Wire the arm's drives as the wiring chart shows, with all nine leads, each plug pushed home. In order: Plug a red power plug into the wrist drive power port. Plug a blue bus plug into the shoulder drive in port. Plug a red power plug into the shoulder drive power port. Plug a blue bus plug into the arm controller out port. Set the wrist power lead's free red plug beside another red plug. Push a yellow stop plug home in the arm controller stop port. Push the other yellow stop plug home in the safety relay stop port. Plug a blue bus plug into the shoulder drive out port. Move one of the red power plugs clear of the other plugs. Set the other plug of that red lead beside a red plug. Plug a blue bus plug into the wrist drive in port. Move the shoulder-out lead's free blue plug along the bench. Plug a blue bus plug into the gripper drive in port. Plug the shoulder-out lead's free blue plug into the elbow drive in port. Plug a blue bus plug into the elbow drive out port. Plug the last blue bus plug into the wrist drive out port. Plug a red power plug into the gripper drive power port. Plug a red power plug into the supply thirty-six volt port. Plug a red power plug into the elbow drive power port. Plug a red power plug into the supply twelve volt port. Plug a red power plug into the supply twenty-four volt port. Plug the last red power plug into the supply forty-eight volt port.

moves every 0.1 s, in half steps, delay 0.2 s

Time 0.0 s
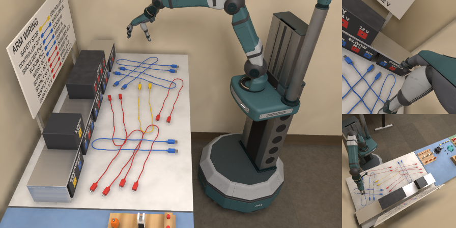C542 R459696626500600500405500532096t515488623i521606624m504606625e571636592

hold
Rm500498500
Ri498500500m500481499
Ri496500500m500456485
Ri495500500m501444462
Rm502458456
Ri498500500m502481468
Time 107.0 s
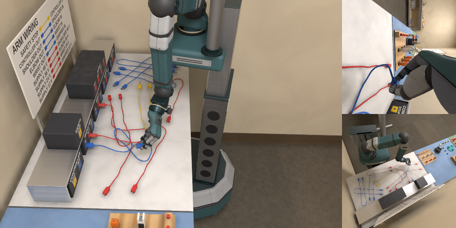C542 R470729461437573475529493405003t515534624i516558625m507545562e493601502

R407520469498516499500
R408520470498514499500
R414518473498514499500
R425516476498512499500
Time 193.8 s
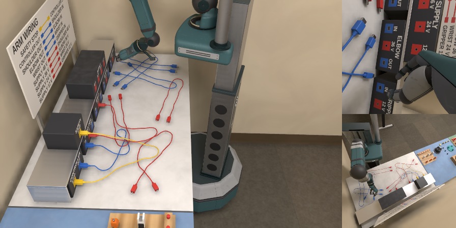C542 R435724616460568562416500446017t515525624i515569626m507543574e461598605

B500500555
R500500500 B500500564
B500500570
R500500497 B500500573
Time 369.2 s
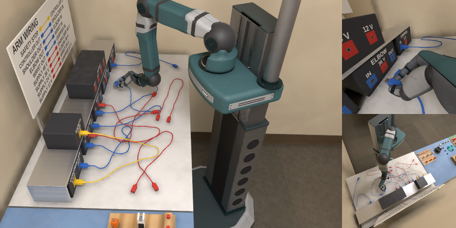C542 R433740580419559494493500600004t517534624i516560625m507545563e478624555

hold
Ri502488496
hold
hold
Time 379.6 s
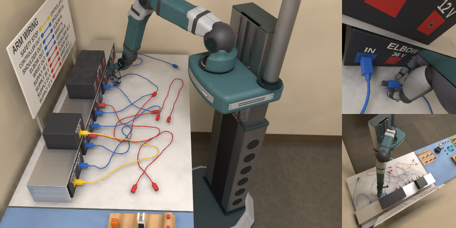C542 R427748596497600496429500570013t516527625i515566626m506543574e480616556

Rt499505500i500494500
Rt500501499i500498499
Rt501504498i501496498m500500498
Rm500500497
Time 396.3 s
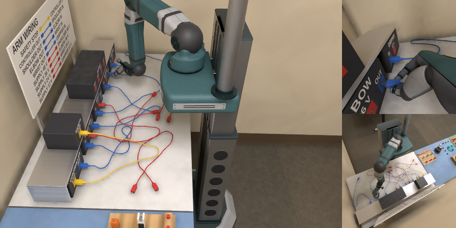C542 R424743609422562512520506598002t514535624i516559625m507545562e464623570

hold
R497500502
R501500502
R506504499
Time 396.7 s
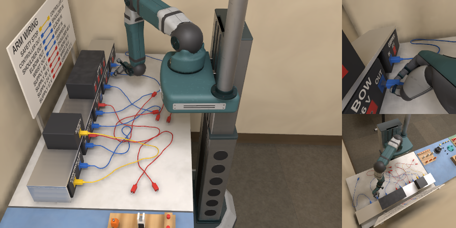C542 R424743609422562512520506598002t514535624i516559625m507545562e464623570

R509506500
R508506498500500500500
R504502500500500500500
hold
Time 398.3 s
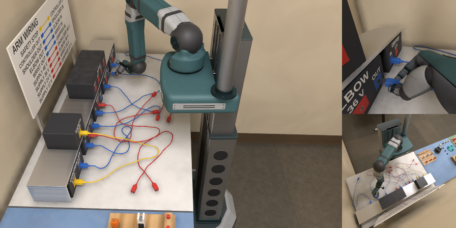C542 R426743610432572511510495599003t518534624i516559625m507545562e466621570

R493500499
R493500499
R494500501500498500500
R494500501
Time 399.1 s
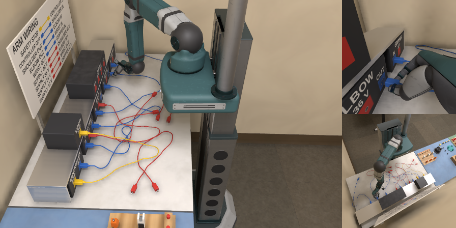C542 R424743610431572509509496599003t517534624i516559625m507545562e465621570

R494500501
R488498500
R484498500498498501500
R484500500
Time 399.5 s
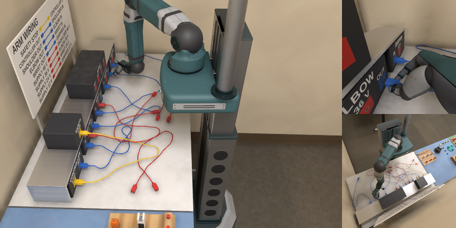C542 R424743610431572509509496599002t517535624i516559625m507545562e464621569

R484500500
R481500499501498502500
R477500499
R478502498
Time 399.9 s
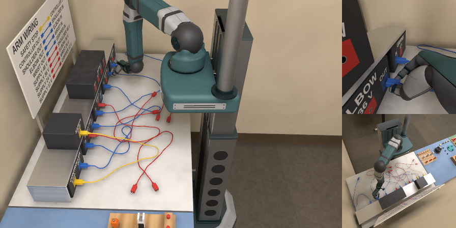C542 R422743610431572508509497600002t516535624i516559625m507545562e464621569

R484500500500498500500
R484502500
R487502501
R490502503
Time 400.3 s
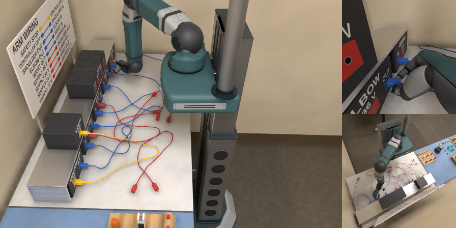C542 R421743610431572508508497600002t515535624i516559625m507545562e463621568

R495502503
R497502502501500502500
hold
hold
R500500500500500500500
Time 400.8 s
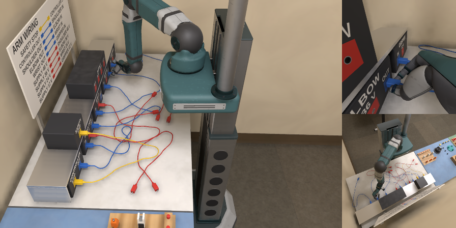C542 R421743610431571508509497600002t515535624i516559625m507545562e463621569

hold
hold
Rt503531485
Rt502527488i505473487
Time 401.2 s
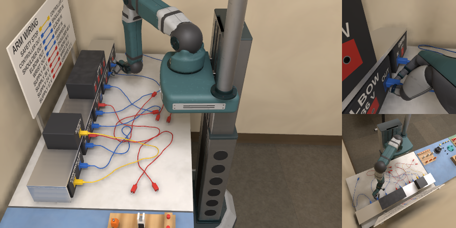C542 R421743610430571509509497600002t516535624i516559625m507545562e463621569

Rt501512496i502488496
Rt500499500i500501500
Rt500497500i499503500
Rt500496500i499505500
Rt500491500i499509500m500499504
Rt500491500
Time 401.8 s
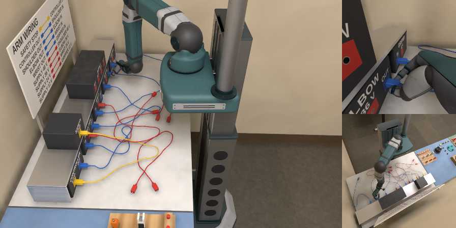C542 R421743610430571509509497600006t515532624i516561625m507545562e463621569

Rt500494500i500504500m500499508
R499500498t500498500m500500505
Rm500500503
Rm500500502
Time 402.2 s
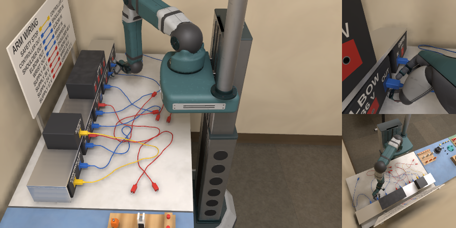C542 R421743610430571509509497600018t515524624i515569625m507544567e463621569

R519494501500502500500t500501500m500500502
R543486499500506500500
R560468500502508499500m500500502
R569450504502510496500m499500502
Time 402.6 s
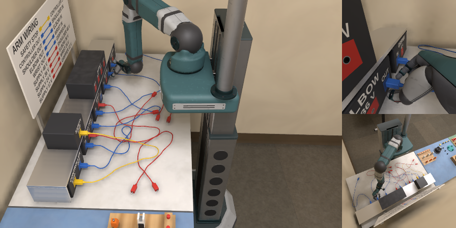C542 R422743610431571509509497599018t515524624i515569625m507544571e464620569

R578450511506508490500
R584462519509506483500m500500502
R587472524509504479500
R588476526509504479500m500500501
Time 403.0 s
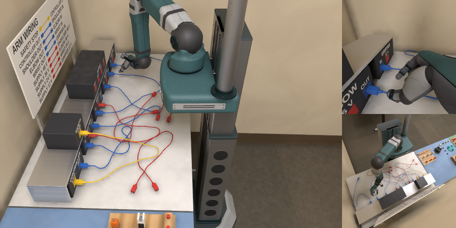C542 R437734611434574515516494599017t515524624i515569625m506544573e471611572

R590478525508504477500
R591478527508504477500
R586478525506504478500
R580480524507504480500
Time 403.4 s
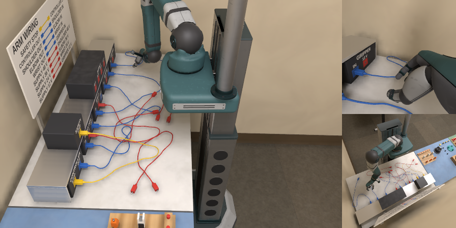C542 R456729616447582522517485597017t515524624i515569625m506543574e483604575

R566484520505504484500
R555488515504502486500
R534492511501502490500
R515496506
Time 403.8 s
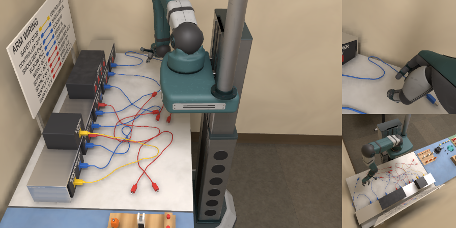C542 R473725622459587527517478596017t515524624i515569625m506543574e493599577

hold
hold
R502500499
B495500499
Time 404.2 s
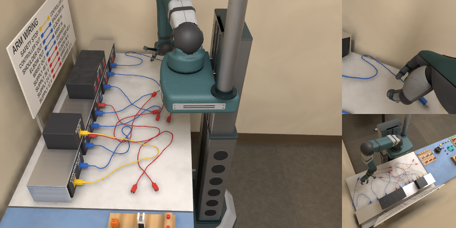C542 R477724623463589528517477596017t515524624i515569625m506543574e496597577

B486500497
R503500501 B474500493
B462500490
B451501487
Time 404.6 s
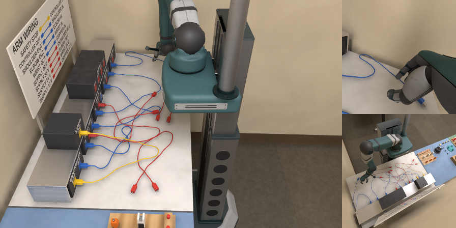C542 R481724623464589528517477596017t515524624i515569625m506543574e499597577

B443501484
B438501484
B434501484
B434501482
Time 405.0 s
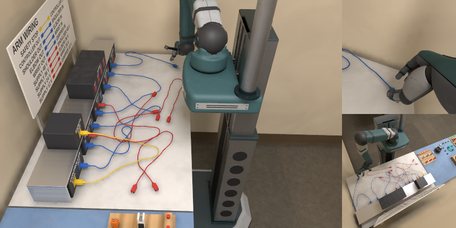C542 R508724625465589530521477595017t515524624i515569625m506543574e521597578

B435501482
B439501484
B445501486
B453501488
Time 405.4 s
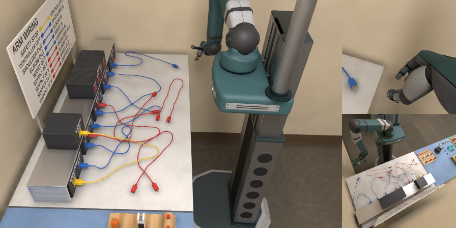C542 R543724626466589532526477594017t515524624i515569625m506543574e553597578

B463500491
B474500494
B487500496
B496500501
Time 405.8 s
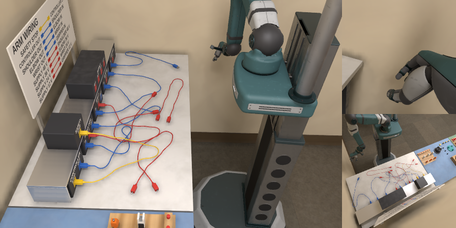C542 R565724626467589533529477593017t515524624i515569625m506543574e576597578

B498500509
B495500518
B492500527
R502498499 B490500536
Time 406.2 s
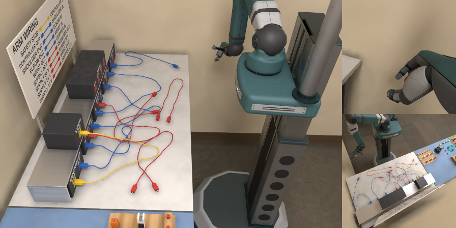C542 R566724625467589532528477593017t515524624i515569625m506543574e580597577

R497500499 B487500545
B485499553
B483499560
B481499565
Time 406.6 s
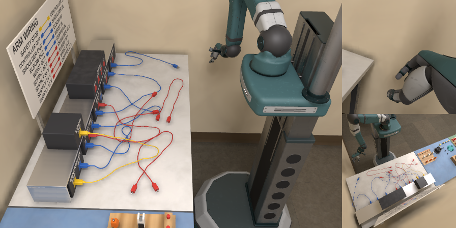C542 R557724620463589528517477596017t515524624i515569625m506543574e576597574

R497500499 B479499570
B478499575
R500500500500500500500 B477498579
R500500500 B476498583
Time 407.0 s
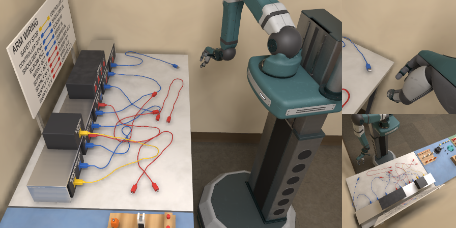C542 R542724608458589520498477597017t515524624i515569625m506543574e570597567

B475498584
B475498583
B476498583
B476498582
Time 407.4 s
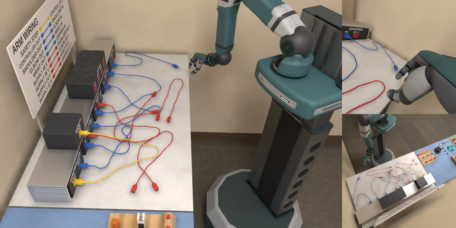C542 R527724590455589510474477594017t515524624i515569625m506543574e565597557

B477498579
B477498576
B479498571
B481499565
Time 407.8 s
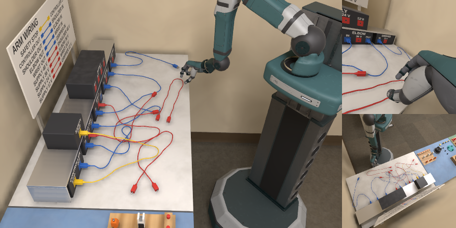C542 R518724569454589498453477585017t515524624i515569625m506543574e562597546

B483499558
B484499553
B486499546
B489499537
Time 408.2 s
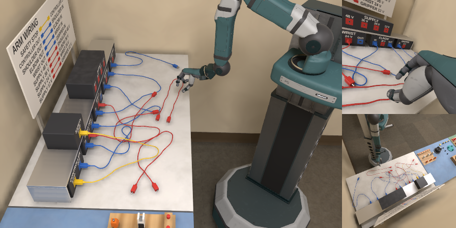C542 R514724552455589490438477575017t515524624i515569625m506543574e561597537

R500500500 B492499528
B494500519
B497500511
R501500503
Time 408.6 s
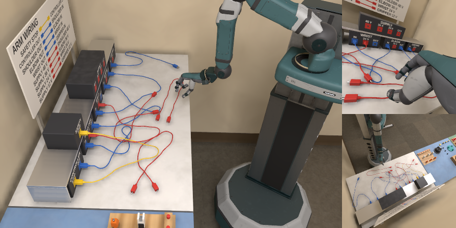C542 R513724542456589485430477568017t515524624i515569625m506543574e562597532

R499500502
hold
hold
hold
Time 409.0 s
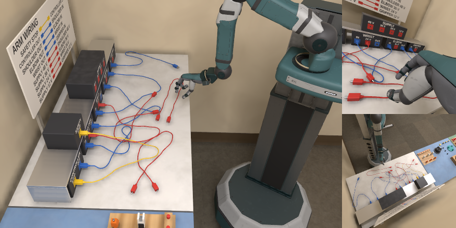C542 R513724541456589485430477567017t515524624i515569625m506543574e562597531

R499486529503504499500t500488500i500512500
R499470560506508496500t500481500i500519500
R501458583509510496500
R500454594509510496500t500490500
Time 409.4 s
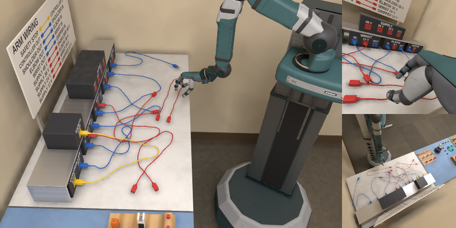C542 R513722545456589487431476568025t515519624i515575626m506543574e563596532

R499452596510510494500
R500452598510510494500
R500452601510510494500
R500452601510508494500
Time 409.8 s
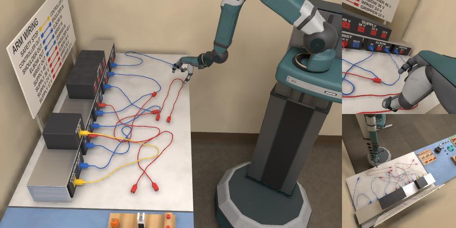C542 R512712565459591496435474571045t515505624i515588625m506543574e571588539

R499450600510508494500
R500452601510508494500
R500452601510508494500
R500452601508506493500
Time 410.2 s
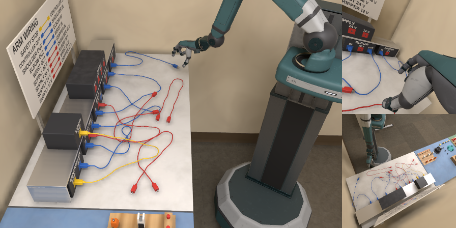C542 R511702586463593505438472573046t515505624i515588625m506543574e579582544

R499450600509506491500
R500452601509504491500
R500452601508504493500
R500452601508504493500
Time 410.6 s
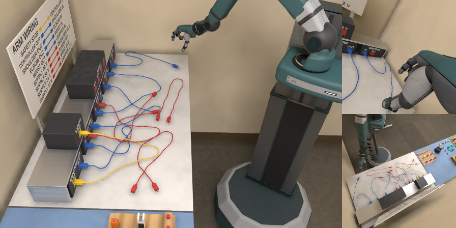C542 R511692607469594512440471574046t515505624i515588625m506543574e585579548

R500450601508504493500
R500452598508502493500
R500454594508502493500
R500456589508502493500
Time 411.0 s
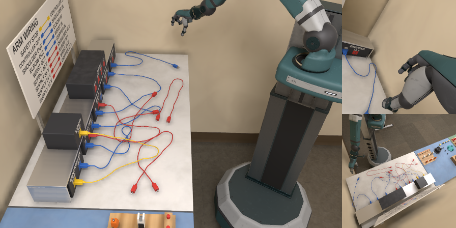C542 R510682629475595518440470574046t515505624i515588625m506543574e588580553

R501464574507502495500
R501472556504500496500
R502484532504500497500
hold
